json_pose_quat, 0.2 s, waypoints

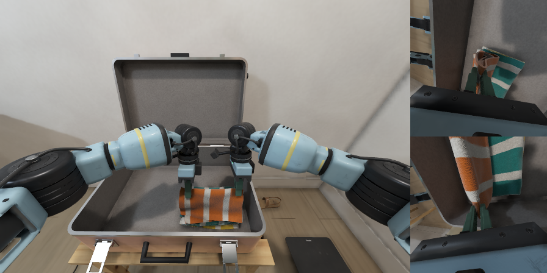R 562 -115 163, -33 0 -94, 94 0 -33, 9. L 558 59 159, -34 1 -94, 94 0 -34, 10. Base. Head 0 34. Camera 272 0 597, 82 0 -57, 0 -100 0
{"right": {"position": [0.562, -0.115, 0.163], "rotation": [0.119, -0.697, -0.697, 0.119], "gripper": 0.009}, "left": {"position": [0.558, 0.059, 0.159], "rotation": [0.128, -0.699, -0.694, 0.118], "gripper": 0.010}, "base": [0.000, 0.000, 0.000], "head": [0.001, 0.602]}

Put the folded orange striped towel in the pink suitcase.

{"right": {"position": [0.580, -0.116, 0.147], "rotation": [0.119, -0.697, -0.696, 0.120], "gripper": 0.005}, "left": {"position": [0.576, 0.060, 0.143], "gripper": 0.006}}
